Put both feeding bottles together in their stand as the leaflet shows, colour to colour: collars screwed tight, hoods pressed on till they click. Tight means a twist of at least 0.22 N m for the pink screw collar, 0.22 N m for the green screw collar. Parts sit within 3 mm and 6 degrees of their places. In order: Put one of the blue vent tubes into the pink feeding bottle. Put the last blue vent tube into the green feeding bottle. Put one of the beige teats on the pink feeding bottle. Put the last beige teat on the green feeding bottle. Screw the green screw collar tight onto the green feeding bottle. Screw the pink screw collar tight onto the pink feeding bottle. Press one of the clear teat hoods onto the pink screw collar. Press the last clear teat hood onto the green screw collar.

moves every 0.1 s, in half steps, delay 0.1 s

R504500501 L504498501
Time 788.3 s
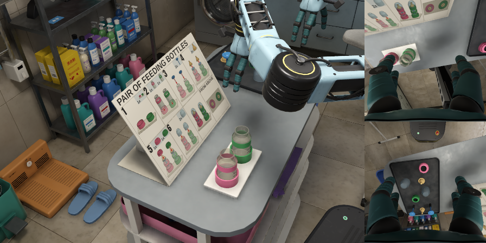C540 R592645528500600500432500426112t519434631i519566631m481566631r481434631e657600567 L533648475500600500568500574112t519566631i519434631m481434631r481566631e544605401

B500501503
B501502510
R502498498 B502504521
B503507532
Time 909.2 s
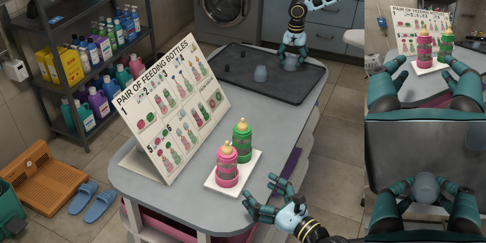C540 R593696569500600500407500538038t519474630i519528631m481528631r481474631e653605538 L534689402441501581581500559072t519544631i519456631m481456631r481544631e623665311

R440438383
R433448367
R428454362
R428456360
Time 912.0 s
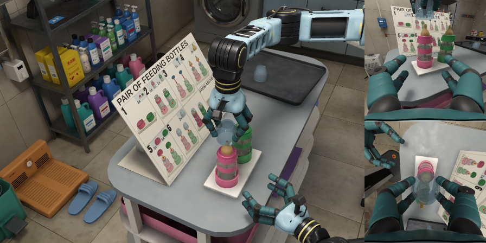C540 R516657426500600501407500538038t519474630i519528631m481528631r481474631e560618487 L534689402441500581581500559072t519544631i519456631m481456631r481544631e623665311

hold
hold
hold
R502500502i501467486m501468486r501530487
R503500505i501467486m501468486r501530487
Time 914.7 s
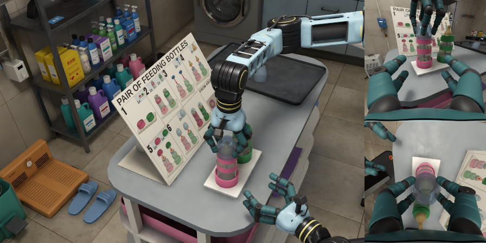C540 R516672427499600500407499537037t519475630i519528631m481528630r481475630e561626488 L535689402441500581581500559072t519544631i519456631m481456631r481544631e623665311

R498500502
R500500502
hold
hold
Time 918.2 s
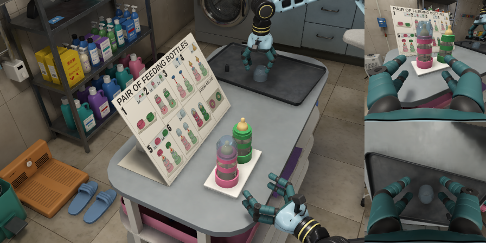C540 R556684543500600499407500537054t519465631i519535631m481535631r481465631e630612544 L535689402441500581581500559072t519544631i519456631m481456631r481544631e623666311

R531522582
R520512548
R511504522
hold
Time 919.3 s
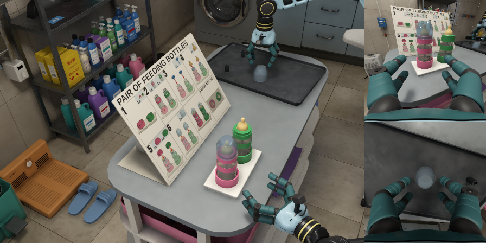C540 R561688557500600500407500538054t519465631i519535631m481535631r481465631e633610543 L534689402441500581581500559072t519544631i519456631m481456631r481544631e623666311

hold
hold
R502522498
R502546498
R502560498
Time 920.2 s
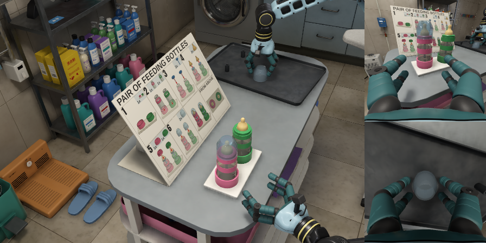C540 R561698557500600500407500538054t519465631i519535631m481535631r481465631e630612544 L534689402441501581581500559072t519544631i519456631m481456631r481544631e623666311

hold
hold
hold
Rt500506500i500494500m500494500r500506500
R504498501t500512500i500488500m500488500r500512500
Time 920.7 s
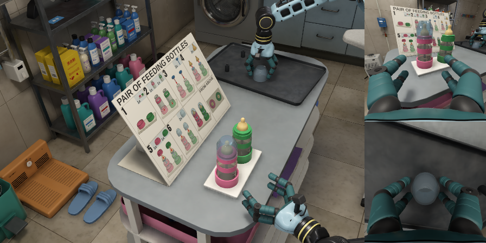C540 R561700557500600500407500538054t519465631i519535631m481535631r481465631e629612544 L534689402441500581581500559072t519544631i519456631m481456631r481544631e623666311

Rt500512500i500488500m500488500r500512500
Rt500512500i500488500m500488500r500512500
Rt500507498i500489497m500488497r500511497
Rt500515494i500476491m500476491r500523491
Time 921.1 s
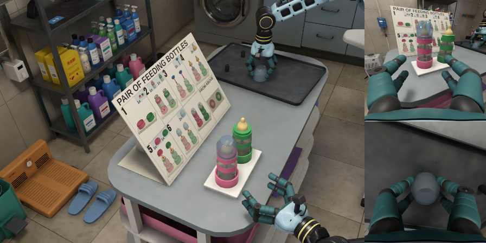C540 R561700557500600500407500538039t519474632i519528632m481529632r481473632e629612544 L535689402441500581581500559072t519544631i519456631m481456631r481544631e623666311

Rt500521491i500466485m500466485r500532485
Rr500532486
R503482496
R501454494i500468487
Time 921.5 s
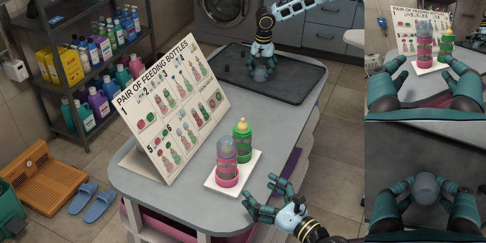C540 R561700557500600500407500538036t519475630i519527631m481527631r481474631e629612544 L534689402441500581581500559072t519544631i519456631m481456631r481544631e623666311

R495432471e520494499
R483424434e512500500
R472430398
R466440377
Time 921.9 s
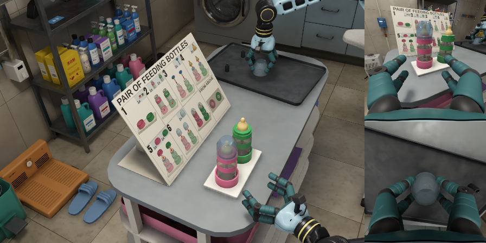C540 R559690551499600500407499538036t519475630i519527631m481527631r481474631e632611543 L535689402441500581581500559072t519544631i519456631m481456631r481544631e623665311

R461446366
R462450362
R462450360
R462450362
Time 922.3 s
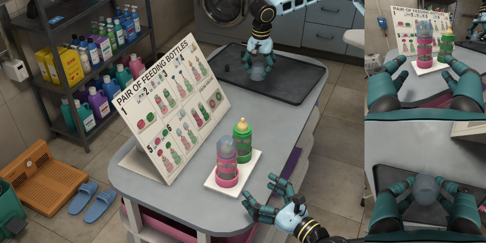C540 R552681529500600500407499538036t519475630i519527631m481527631r481474631e628613544 L534689402441500581581500559072t519544631i519456631m481456631r481544631e623665311

R462450362
R462450362
R462452362
R462452362e388524465
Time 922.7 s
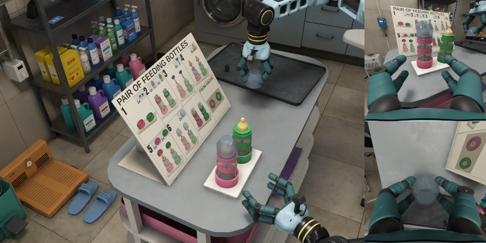C540 R545672506500600500407500538036t519475630i519527631m481527631r481474631e615617543 L534689402441500581581500559072t519544631i519456631m481456631r481544631e623665311

R464452362e386518455
R464450362500500500500
R464450362
R462450362
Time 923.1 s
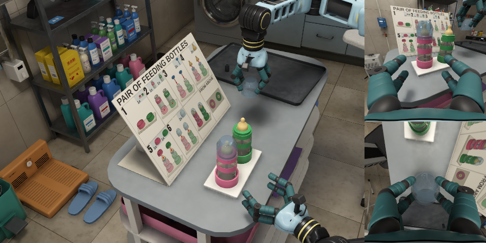C540 R538664483500600501407500538036t519475630i519527631m481527631r481474631e596621536 L534689402441500581581500559072t519544631i519456631m481456631r481544631e623665311

R464458364
R465470368
R469484381e423492412
R476492403e442494423
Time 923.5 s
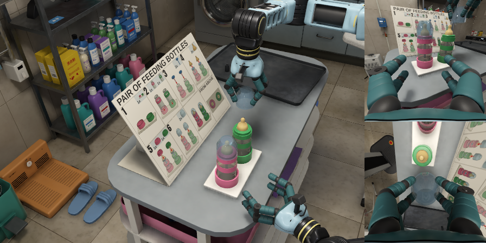C540 R531658460501600501407500538036t519475630i519527631m481527631r481474631e577622522 L534689402441500581581500559072t519544631i519456631m481456631r481544631e623665311

R485498433e463496445
R494500464
hold
hold
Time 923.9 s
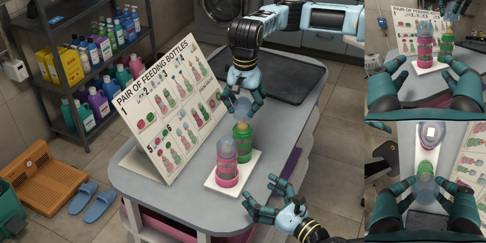C540 R528657449500600501407500538036t519475630i519527631m481527631r481474631e569621511 L534689402441500581581500559072t519544631i519456631m481456631r481544631e623665311

hold
Rt499519494i501468486m501468486r501531487
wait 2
R502500502
R501500504i501468486m501468486r501531487
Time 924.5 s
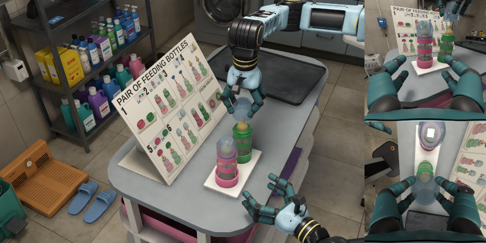C540 R528657449500600500407500538036t519475630i519527631m481527631r481474631e569621511 L534689402441500581581500559072t519544631i519456631m481456631r481544631e623665311

Ri501468486m501468486r501531487
Ri501468486m501468486r501531487
Ri501468486m501468486r501531487
Ri501468486m501468486r501531487
Ri501468486m501468486r501531487
R504502501i501468486m501468486r501531487
R504518501i502468486m502468486r502531487
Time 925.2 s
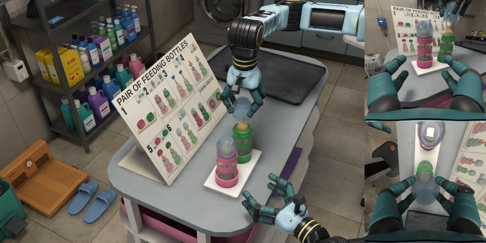C540 R528658450500600500407500538036t519475630i519527631m481527631r481474631e569621511 L534689402441500581581500559072t519544631i519456631m481456631r481544631e623665311

R504538501i502468486m502468486r502531487
R504554501i502468486m502468486r502531487
R504558501i502468486m502468486r502531487
R504552501i502468486m502468486r502531487
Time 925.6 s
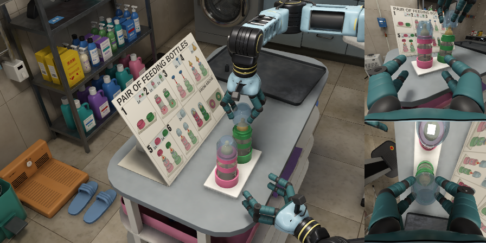C540 R529664450500600500407500538036t519474630i519527631m481527631r481474631e570623512 L534689402441500581581500559072t519544631i519456631m481456631r481544631e623665311

R504540501i502468486m502468486r502531487
R502532500i502468486m502468486r502531487
R504526501i502468486m502468486r502531487
R502524500i502468486m502468486r502531487
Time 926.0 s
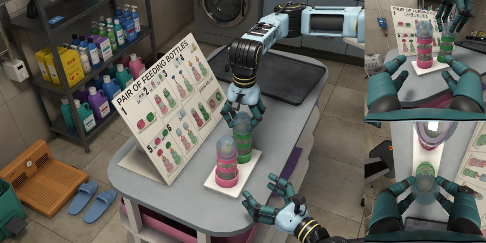C540 R529671450500600500407500538036t519474630i519527631m481527631r481474631e571626512 L534689402441500581581500559072t519544631i519456631m481456631r481544631e623665311

R502524500i502468486m502468486r502531487
R502526500i502468487m502468487r502531487
R502528500t499520493i500469487m500469487
R500528500
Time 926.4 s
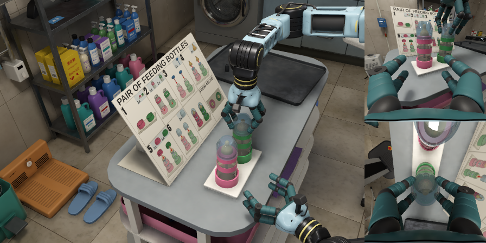C540 R529672449499600500407499538036t519475630i519527631m481527631r481474631e571627513 L535689402441500581581500559072t519544631i519456631m481456631r481544631e623665311

R500526500
R500512502
R500500502
R500498502
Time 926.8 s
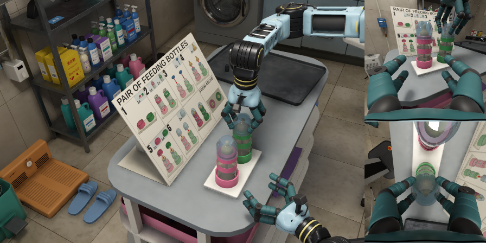C540 R529672449499600500407499538036t519475630i519527630m481527630r481474630e571627512 L535689402441500581581500559072t519544631i519456631m481456631r481544631e623665311

hold
hold
hold
hold
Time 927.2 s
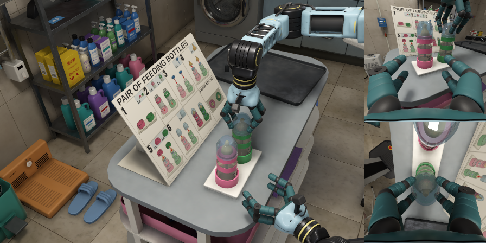C540 R529672449500600500407500538036t519475630i519527630m481527630r481474630e571627512 L534689402441500581581500559072t519544631i519456631m481456631r481544631e623665311

hold
R502500500t500510497i500483495m500483495r500516495
R502498500t500501500i500501500m500501500r500501500
Rt500498500i500502500m500502500r500498500
R502494500t500496500i500504500m500504500r500496500
R502478500t500491500i500508500m500508500r500491500
R502458500t499489500i500509500m500509500r500490500
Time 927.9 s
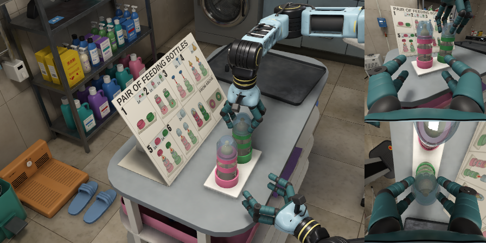C540 R529672450500600500407500538042t519472630i519530630m481530631r481471631e571627512 L534689402441500581581500559072t519544631i519456631m481456631r481544631e623665311

R502432500t499493501i500505501m500505501r500493501e492466497
R504412501
R502402500r500499500e491442494
R502404500t500501500e493434491
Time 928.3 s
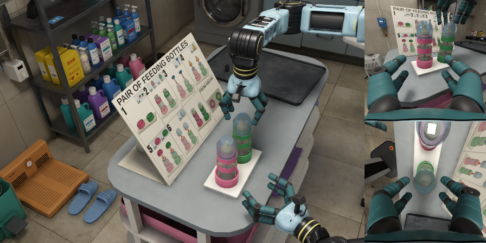C540 R529662450500600500407500538059t519462631i519537631m481538631r481463631e570623512 L535689402441500581581500559072t519544631i519456631m481456631r481544631e623665311

R502418500e497434493
R502436500
R502462500
R502482500
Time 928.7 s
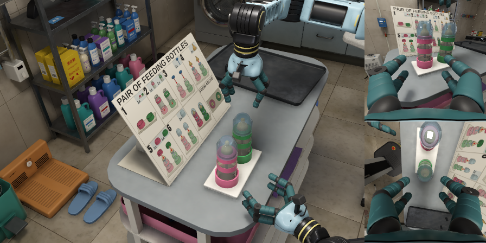C540 R529648450500600500407500538058t518463631i519537631m481537631r481463631e569612511 L534689402441500581581500559072t519544631i519456631m481456631r481544631e623665311

hold
hold
hold
hold
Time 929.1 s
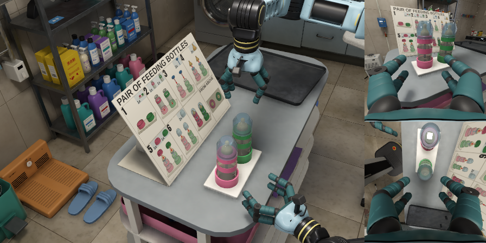C540 R529645450500600500407500538058t518463631i519537631m481537631r481463631e569611511 L534689402441500581581500559072t519544631i519456631m481456631r481544631e623665311

hold
hold
hold
hold
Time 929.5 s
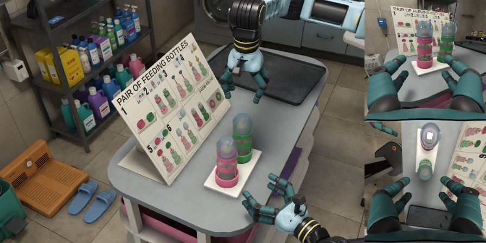C540 R529645450500600500407500538058t518463631i519537631m481537631r481463631e569611511 L534689402441500581581500559072t519544631i519456631m481456631r481544631e623665311

hold
